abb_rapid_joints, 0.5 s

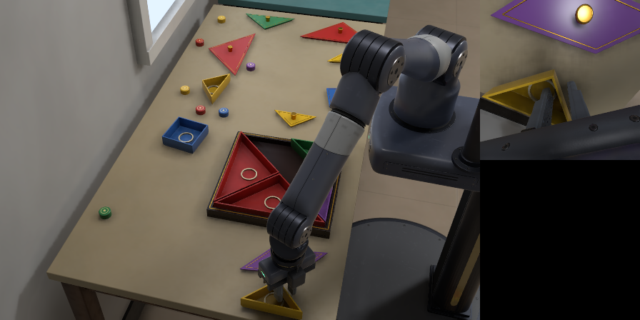R joints -67 70 60 0 50 111, 288 522 27, 0 -1 -100, -70 -72 0, 24. Torso joints 582. Base. Camera 164 1215 1075, 22 -70 -68, -96 -28 -2
MoveAbsJ [-66.5,70.0,60.2,-0.5,50.2,110.9], vmax, fine, tool0;
g_MoveTo 24.1;
Set_torso [582.3];
Set_base [0.0,0.0,0.0];

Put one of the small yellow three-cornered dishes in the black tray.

MoveAbsJ [-66.6,70.2,59.9,-0.5,50.2,110.9], vmax, fine, tool0;
g_MoveTo 0.1;
Set_base [0.0,0.2,0.0];
